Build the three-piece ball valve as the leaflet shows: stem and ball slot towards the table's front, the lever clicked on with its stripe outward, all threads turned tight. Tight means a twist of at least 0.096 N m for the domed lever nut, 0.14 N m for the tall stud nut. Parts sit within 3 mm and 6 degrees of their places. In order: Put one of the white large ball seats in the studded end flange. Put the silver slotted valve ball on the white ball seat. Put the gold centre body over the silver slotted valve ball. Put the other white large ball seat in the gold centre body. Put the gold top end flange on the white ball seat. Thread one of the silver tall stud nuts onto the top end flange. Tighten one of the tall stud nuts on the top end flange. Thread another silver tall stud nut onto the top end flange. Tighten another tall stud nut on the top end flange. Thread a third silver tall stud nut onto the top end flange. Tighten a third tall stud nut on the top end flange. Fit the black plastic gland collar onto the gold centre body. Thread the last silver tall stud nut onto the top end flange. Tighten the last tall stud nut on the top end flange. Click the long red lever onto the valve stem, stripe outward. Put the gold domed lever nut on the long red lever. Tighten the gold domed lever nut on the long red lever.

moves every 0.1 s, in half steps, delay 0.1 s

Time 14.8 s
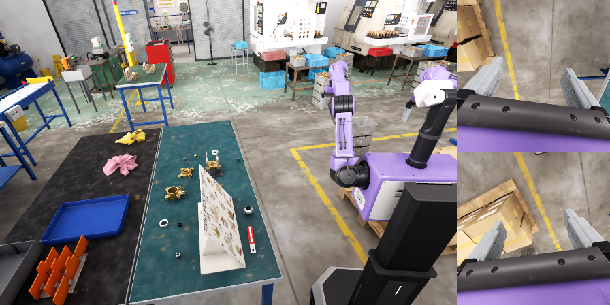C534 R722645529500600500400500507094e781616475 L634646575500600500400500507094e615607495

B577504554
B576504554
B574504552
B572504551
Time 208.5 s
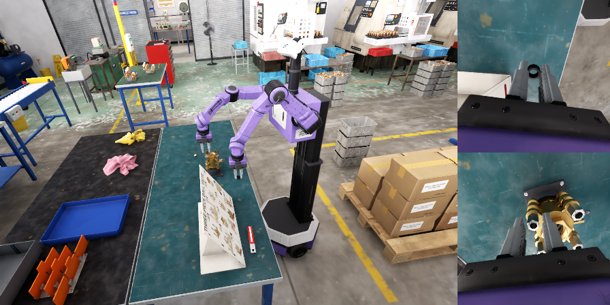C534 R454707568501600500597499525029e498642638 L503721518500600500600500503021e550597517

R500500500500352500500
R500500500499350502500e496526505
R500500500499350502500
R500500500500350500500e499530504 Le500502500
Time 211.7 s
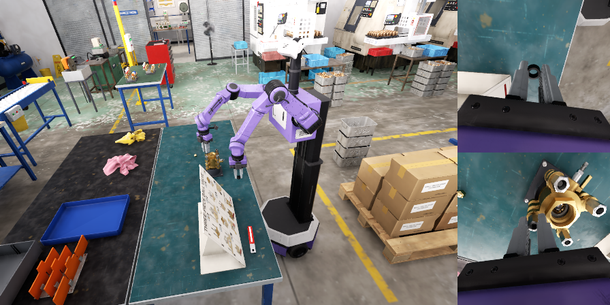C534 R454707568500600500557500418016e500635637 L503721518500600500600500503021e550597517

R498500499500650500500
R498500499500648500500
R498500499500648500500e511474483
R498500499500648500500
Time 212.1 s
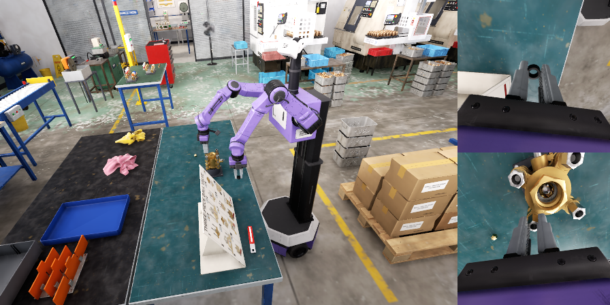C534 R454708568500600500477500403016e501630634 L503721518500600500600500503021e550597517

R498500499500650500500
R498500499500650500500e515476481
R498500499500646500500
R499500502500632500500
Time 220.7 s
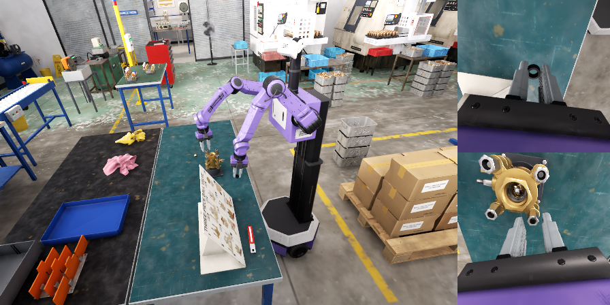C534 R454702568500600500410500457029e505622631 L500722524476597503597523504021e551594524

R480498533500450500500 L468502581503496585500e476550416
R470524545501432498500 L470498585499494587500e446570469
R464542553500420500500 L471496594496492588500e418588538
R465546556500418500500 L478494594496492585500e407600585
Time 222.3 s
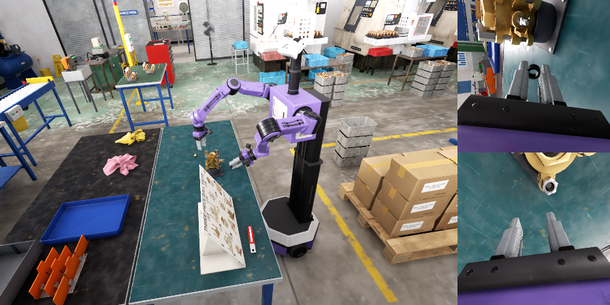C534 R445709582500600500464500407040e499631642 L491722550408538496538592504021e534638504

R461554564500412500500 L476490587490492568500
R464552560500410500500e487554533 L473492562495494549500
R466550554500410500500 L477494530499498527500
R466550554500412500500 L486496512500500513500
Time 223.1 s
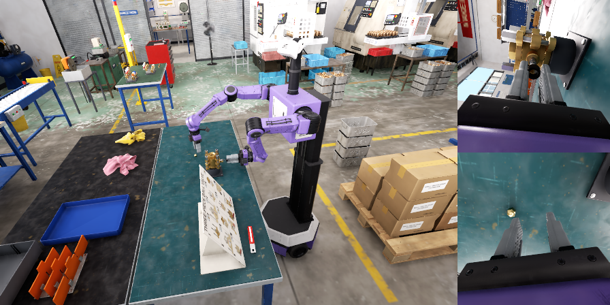C534 R433726601501600500558499418040e497647650 L486721564400500491500600500021e527648529

R471542548500426503500
R478532536500442503500
R486518522502464501500
hold
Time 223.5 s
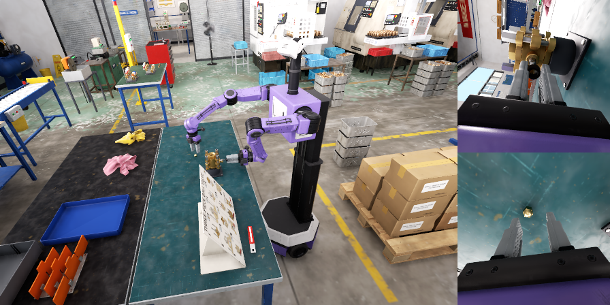C534 R429733609500600500585500447040e497652651 L486721564400500491500600500021e527648529

R498502503
R500500500500498500500
hold
R500500500
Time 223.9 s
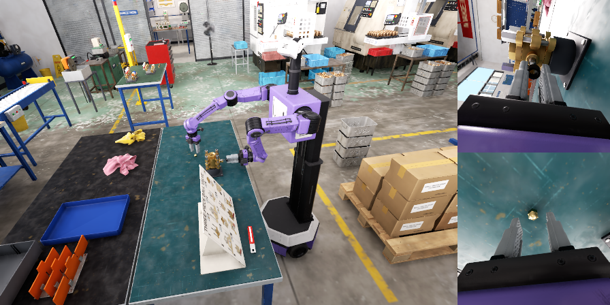C534 R428733609501600500588500452040e497653650 L486721564400500491500600500021e527648529

hold
L497500500
L492500497
L485498496
L479498494
L475500496500502500500
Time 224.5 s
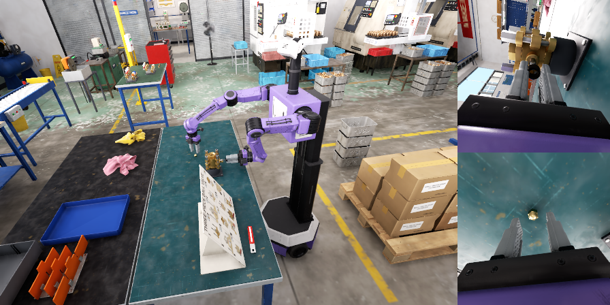C534 R428733609501600500588500452040e497653650 L484721563400500491500600500021e527648528

L475500496
L476500499
L476500499
L476500499
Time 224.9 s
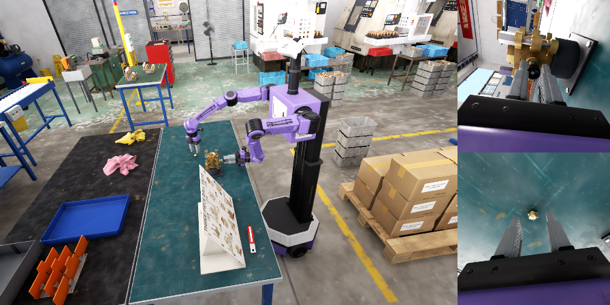C534 R428733609500600500588500452040e497653650 L480721563400500492500600500021e527648526

L475500496
L478500496
L484500498
hold
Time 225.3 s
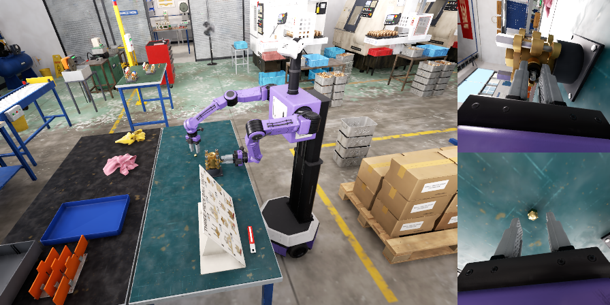C534 R428733609501600500588500452040e497653650 L476721563400500492500600500021e528649524

hold
hold
hold
L494500498500500500513
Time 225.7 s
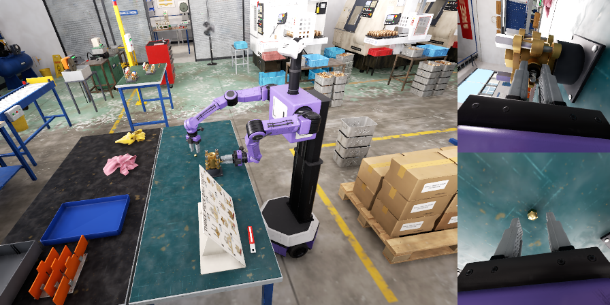C534 R428733609500600500588500452040e497653650 L476721563400500492500600500021e528649524

hold
hold
hold
L506500502
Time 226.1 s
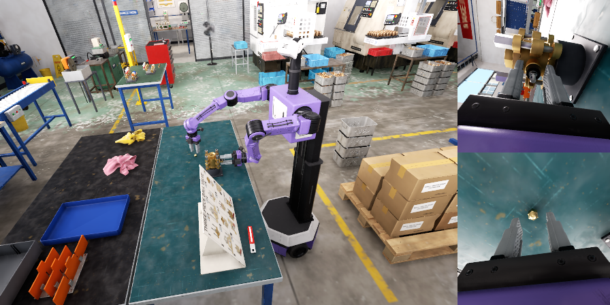C534 R428733609501600500588500452040e497653650 L475721562400500492500600500034e528649523

L520500503
L540500503
L568500504
L587500491
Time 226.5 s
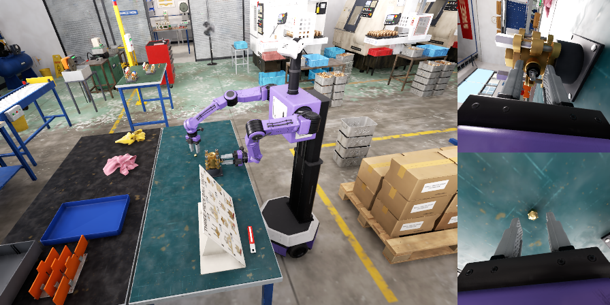C534 R428733609501600500588500452040e497653650 L479721563400500492500600500034e527648526

L592502465499498494500
L586504427497496490500
L575508386498496483500e506470452
Re501506506 L564508357497496480500e512466421
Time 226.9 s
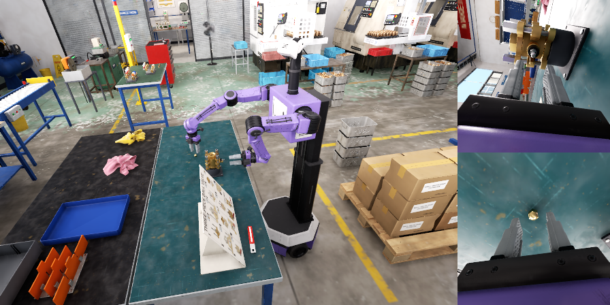C534 R428733610501600500588500452040e497653650 L493721557400504492504600499034e527644527

L560510339497494478500
L557512334497494475505
L554512335496494469500
L549512334497494465500
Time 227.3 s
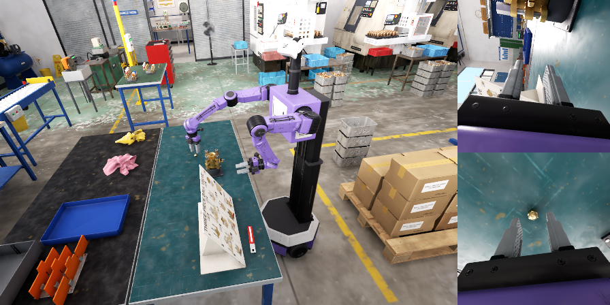C534 R428733609501600500588500452040e497654651 L503723532402516489517599498039e532637511

L547514334499494459500e567410403
L541516332501494453500e573396428
L536518331503494444500e574386456
L532520330503492437500e569384482
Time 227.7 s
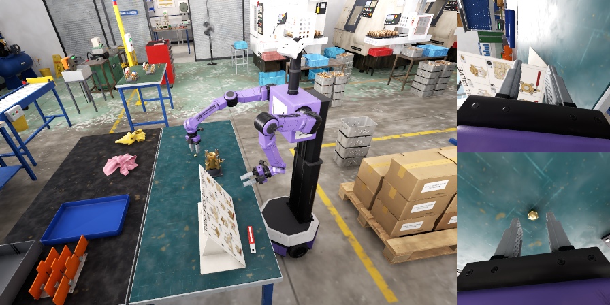C534 R428733609501600500588500452040e497654651 L509725505408537487538592497039e542622497

L530520329502492431500e559394505
L527520327502490426500e552412515
L527518324502490421500e550434503
L524514334500490424500e556456480
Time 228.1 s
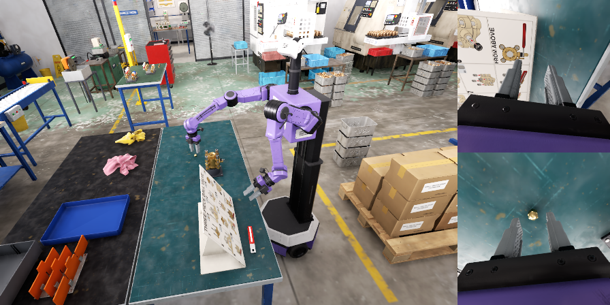C534 R428733609501600500588500452040e497654651 L514729478428568485569572500039e552607497

L519508363499492439500e559476459
L515504395500494454500e564494443
L509504419500496464500e593510415
L505502428500498470500
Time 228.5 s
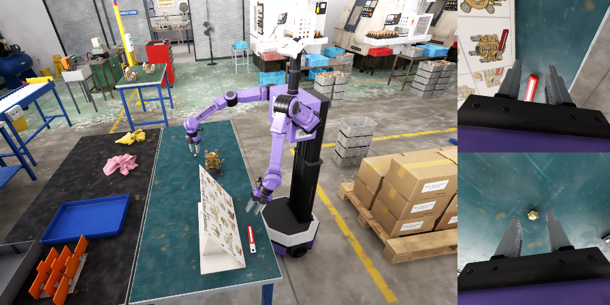C534 R428733609501600500588500452040e497654651 L517731457455588484589546504039e563605488

L502504421500498470500e657568371
L499506393504500462500
L498508368511502456500
L497510359519504452500
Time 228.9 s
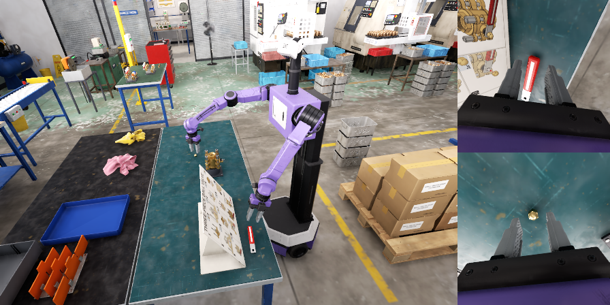C534 R429733609500600500588500452040e497653651 L516732443472595484595530505039e584619468

L496508361524504455500
L493506381522504464500
L492502406518504476500
L492502441511504486500
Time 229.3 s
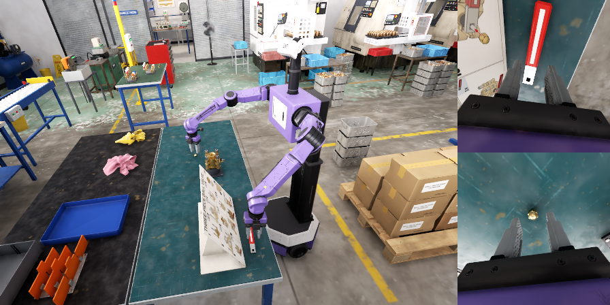C534 R428733609500600500588500452040e497653651 L516733421495600496600505505039e574637466

hold
L496500489
L497498498
hold
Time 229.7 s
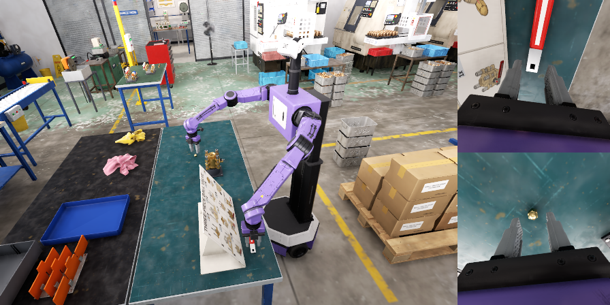C534 R428733609500600500588500452040e497654651 L515734415500600500600500504039e570642468

hold
L501518498500498500500
L501534498
L501546498
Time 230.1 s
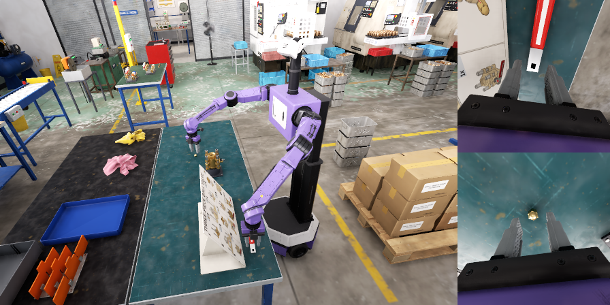C534 R428733609500600500588500452040e497654651 L515734415500600500600500504039e569643468

L500546500
L500536500
L500524500
hold
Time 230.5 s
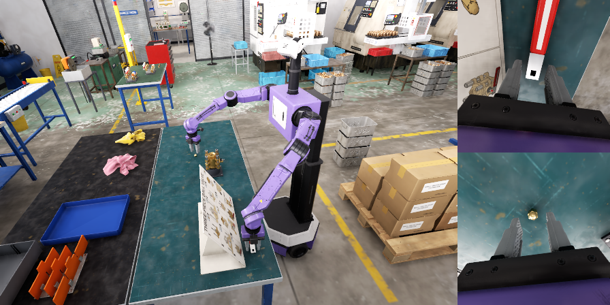C534 R428733609501600500588500452040e497654651 L515742415500600500600500505039e567648469

L500504500500500500461
L500502500
hold
L500502500
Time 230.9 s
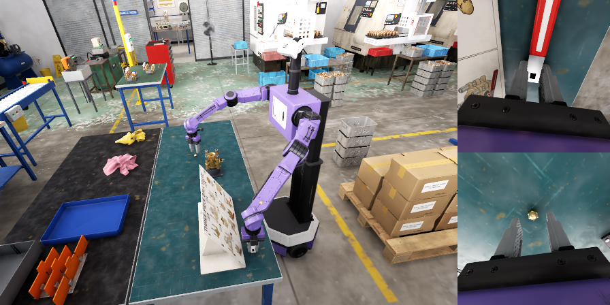C534 R428733609500600500588500452040e497654651 L515742415500600500600500505022e566649469

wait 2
L500488500
L499472504499498502500
L496456525498498509500
L496450555497498520500e579416472
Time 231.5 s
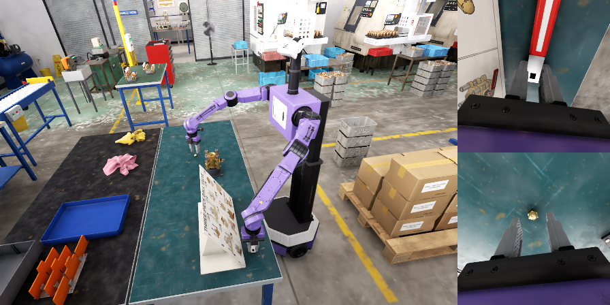C534 R428733609501600500588500452040e497654651 L514741415500600500600501505022e568645468

L494458594498500536500
L490470628496500548500
L483482653497500556500
L478486667498500559500
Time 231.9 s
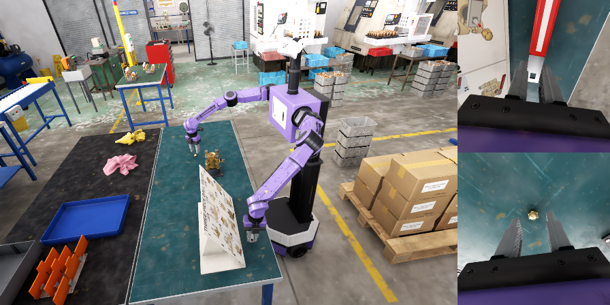C534 R428733609501600500588499452040e497654651 L514734429481598496598519506022e587631464

L479488653498502552500e539432515
L484488629499502544500
L489490610500502536500
L490492606502502534500e351404595
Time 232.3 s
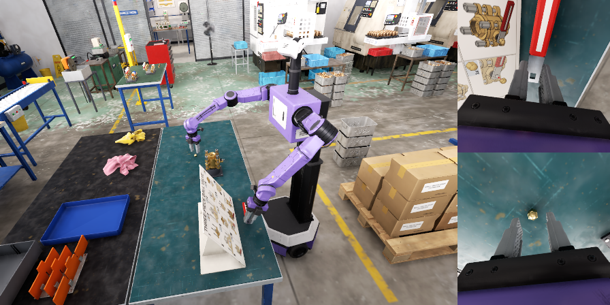C534 R428733609501600500588500452040e497654651 L510732452454589494588546505022e586617469

L486490623501502538500e336426612
L482488642499500544500e362466598
L480486654495500549500
L482486655494498551500
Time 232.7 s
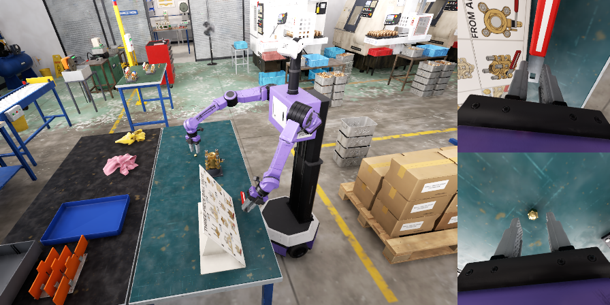C534 R428733609501600500588500452040e497654651 L508731472436577495577564504022e562608485

L481486657495498549500
L477486659496498548500e431564520
L473484661496500548500e426578524
L470482661498500546500e420588535
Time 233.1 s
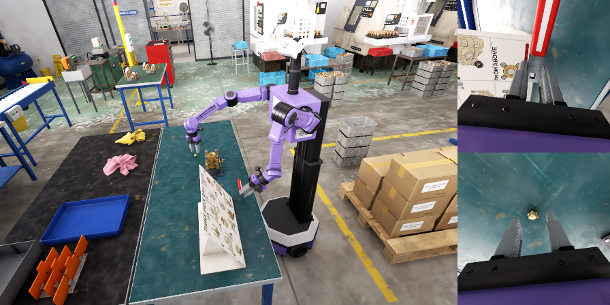C534 R428733609500600500588500452040e497654651 L505729498418557492557582503022e551616490

L469482662498500546500e415596551
L467480661499500544500e416598574
L463480660500500543500
L460480661500500543500
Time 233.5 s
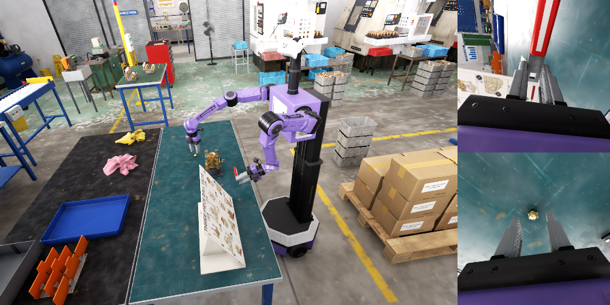C534 R428733609500600500588500452040e497654651 L500726524407535491535594501022e537631500

L457480661500500540500
L458480660500500540500
L456478656499500537500
L457480638500500533500
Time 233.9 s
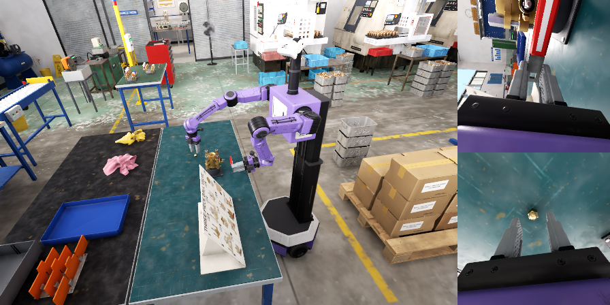C534 R428733609501600500588500452040e497654651 L492723549401513491513599500022e528643521

L453486598502500524500
L456492554
L468496518
L483498502
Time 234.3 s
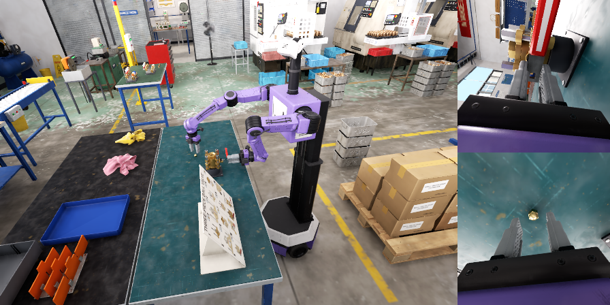C534 R428733610501600500588500452040e497654651 L485721565400501491500600500022e527648531

hold
hold
hold
L497498498499502502500
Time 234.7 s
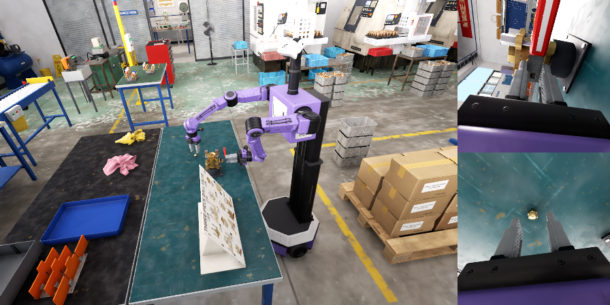C534 R428733609501600500588500452040e497654651 L484721565400500491500600500022e527648530

L492498494499504502500
L488500493499506502500
L486500495
L485500496
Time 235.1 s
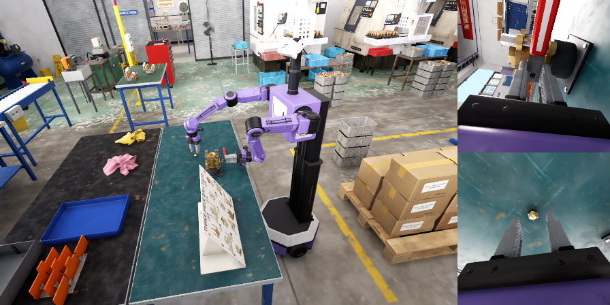C534 R428733609501600500588500452040e497654651 L483721564400500493500600500022e527647529

L482500497
L480500497
L480500497
L484500498
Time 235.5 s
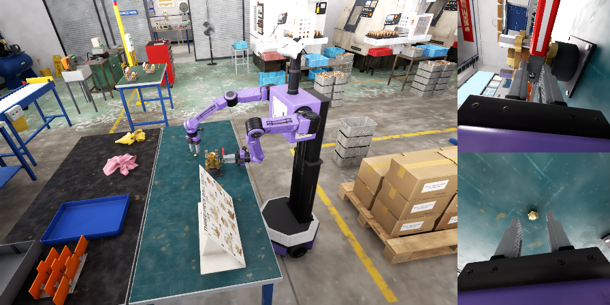C534 R428733609501600500588500452040e497654651 L480721564400500494500600500022e527648527

L486500499
hold
hold
hold
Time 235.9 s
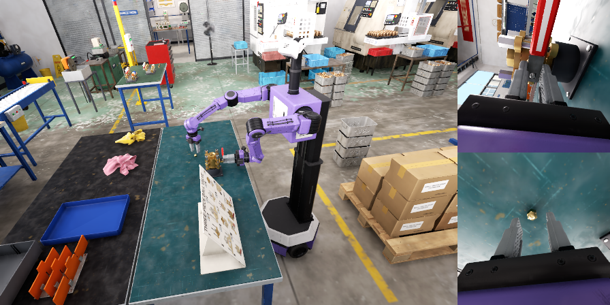C534 R429733609500600500588500452040e497654651 L480721564400500494500600500022e527648527

L491500498
L497500498
L501500498
L506500499
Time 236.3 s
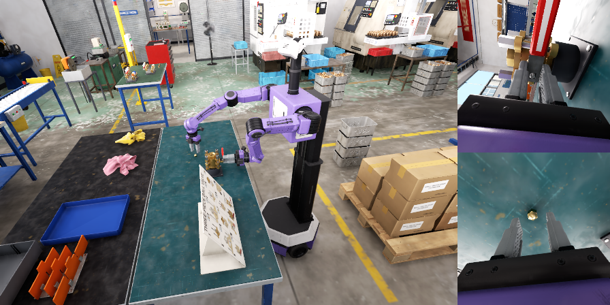C534 R428733609500600500588500452040e497654651 L480721564400500494500600500022e527648527

L507500500
hold
L506500499
hold
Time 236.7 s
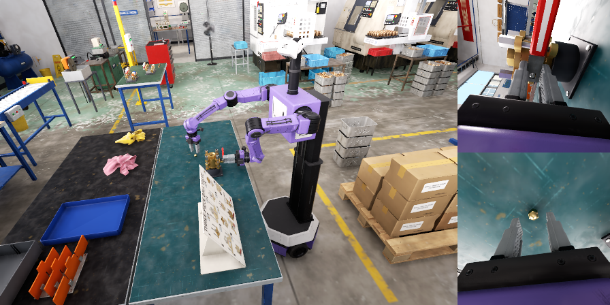C534 R428733609501600500588500452040e497654651 L480721564400500494500600500022e527647528

hold
hold
L497500500500498500500
L494500501501496498500
L490500500
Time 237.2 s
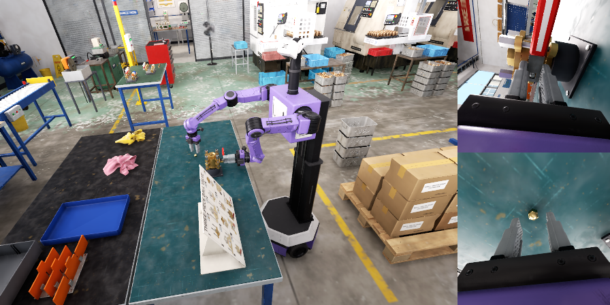C534 R428733609500600500588500452040e497654651 L480721564400500493500600500022e527648528

L488500499
hold
L491500498
hold
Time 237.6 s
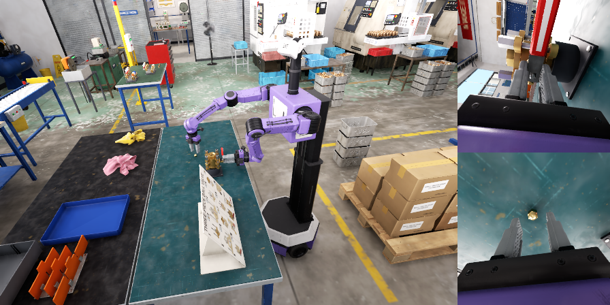C534 R428733609500600500588500452040e497654651 L479721564400500492500600500022e527648527

hold
hold
L501500498
L506500499
L508500499
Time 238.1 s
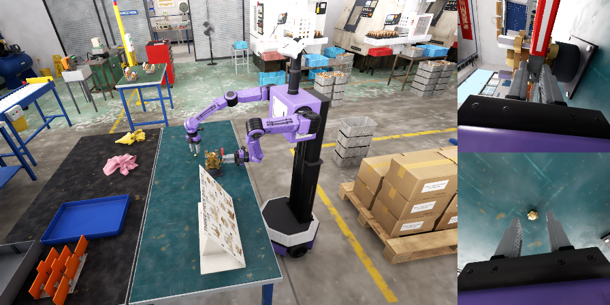C534 R428733609500600500588500452040e497654651 L479721564400500492500600500022e527648527

hold
L507500500500500500500
hold
hold
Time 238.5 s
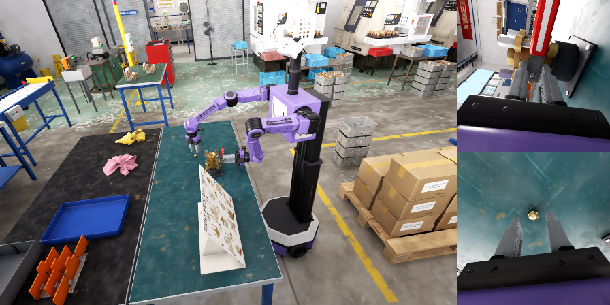C534 R428733609500600500588500452040e497654651 L480721564400500492500600500022e527648528

hold
L497500500
L493500500
L490500500
L490500500
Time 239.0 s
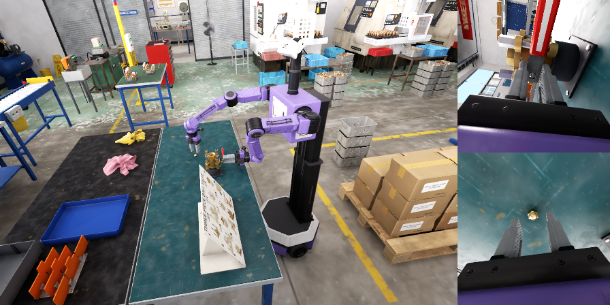C534 R428733609500600500588500452040e497654651 L480721564400500492500600500022e527648528

L490500500
hold
hold
hold
